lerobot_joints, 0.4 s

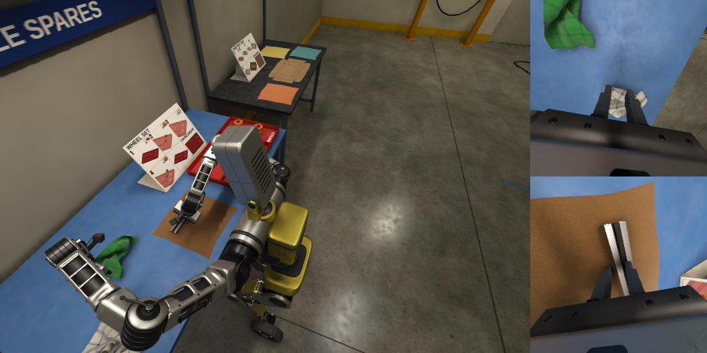R joints 104 8 -104 107 -106 79 12, 422 34 22, 44 0 -90, 90 0 44, 24. L joints -23 126 30 85 -57 95 -76, 420 405 202, 0 0 -100, -100 0 0, 25. Torso joints 310. Base. Camera -161 475 1005, 25 -63 -74, -93 -37 0
{"right_j1.pos": 104.0, "right_j2.pos": 8.2, "right_j3.pos": -103.9, "right_j4.pos": 107.1, "right_j5.pos": -106.4, "right_j6.pos": 78.7, "right_j7.pos": 11.7, "right_grip.pos": 22, "left_j1.pos": -22.8, "left_j2.pos": 126.5, "left_j3.pos": 29.9, "left_j4.pos": 85.4, "left_j5.pos": -56.7, "left_j6.pos": 94.5, "left_j7.pos": -76.4, "left_grip.pos": 22, "t1.pos": 310.4, "forward.pos": 0.0, "left.pos": 0.0, "turn_left.pos": 0.0}

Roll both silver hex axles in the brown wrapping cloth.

{"right_j1.pos": 107.0, "right_j2.pos": 8.8, "right_j3.pos": -100.6, "right_j4.pos": 109.6, "right_j5.pos": -102.5, "right_j6.pos": 81.7, "right_j7.pos": 12.2, "right_grip.pos": 22, "left_j1.pos": -22.9, "left_j2.pos": 126.5, "left_j3.pos": 29.9, "left_j4.pos": 85.3, "left_j5.pos": -56.7, "left_j6.pos": 94.6, "left_j7.pos": -76.4, "left_grip.pos": 22, "t1.pos": 310.3, "forward.pos": 0.0, "left.pos": 0.0, "turn_left.pos": 0.0}
